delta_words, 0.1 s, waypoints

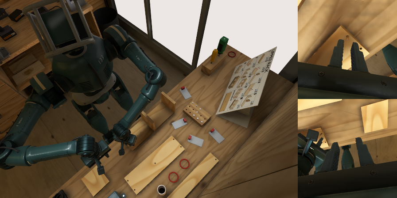R -281 889 194, 0 100 0, -74 0 -67, 34. L -203 1076 316, 1 100 -1, -96 1 28, 16. Base. Camera 1147, -7 87 49, 100 8 0

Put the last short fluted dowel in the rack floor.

R right 0 tipaway 0 L right 69 up 4 away 23 ccw 13
